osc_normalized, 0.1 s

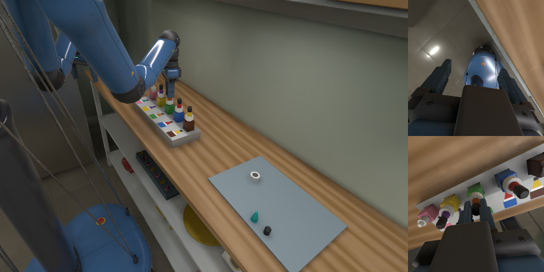R 479 77 135, 1 0 -100, -27 -96 -1, 18. L 223 448 117, 3 4 -100, 66 -75 -1, 94. Base. Camera 10 -704 555, 55 61 -57, 78 -61 10

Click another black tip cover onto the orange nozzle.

[0.001, -0.004, 0.042, 0.000, 0.000, 0.000, 0.85, 0.000, 0.000, 0.000, 0.000, 0.000, 0.000, -1.00, 0.000, 0.000, 0.000]
